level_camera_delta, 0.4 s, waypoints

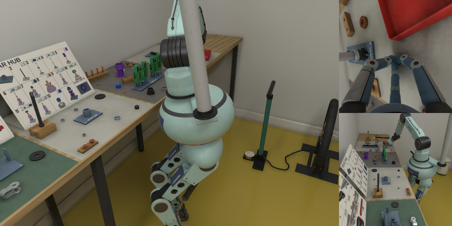R 112 605 1750, -20 76 62, 24 65 -73, 0, tips 0 -9 146, 7 2 147, -6 2 146. Base. Camera 1428, -2 50 87, 100 4 0

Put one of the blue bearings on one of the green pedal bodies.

R506501480t500504499i496498498m504499498 B500500500
